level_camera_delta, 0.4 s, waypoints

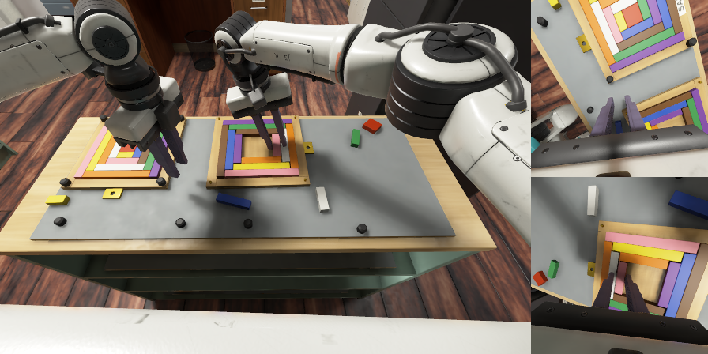R 28 425 409, 29 96 1, -96 29 -3, 26. L -189 381 298, 0 100 0, 26 0 96, 26. Base. Head 2 55. Camera 462, 0 82 58, 100 0 0

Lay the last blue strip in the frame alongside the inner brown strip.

R499492500500500500500 L520504491
